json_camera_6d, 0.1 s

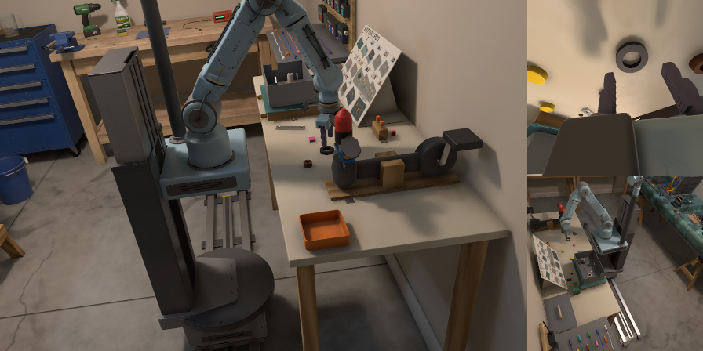R 223 -140 1449, 11 84 53, -42 52 -74, 55. Base. Camera 1539, -11 -85 -52
{"arm": {"position": [0.223, -0.140, 1.449], "rotation": [0.901, 0.138, -0.412, -0.420, 0.519, -0.745], "gripper": 0.055}, "base": [0.000, 0.000, 0.000]}

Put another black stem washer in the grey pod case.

{"arm": {"position": [0.224, -0.130, 1.454], "rotation": [0.901, 0.138, -0.411, -0.419, 0.518, -0.746], "gripper": 0.055}, "base": [0.000, 0.000, 0.000]}
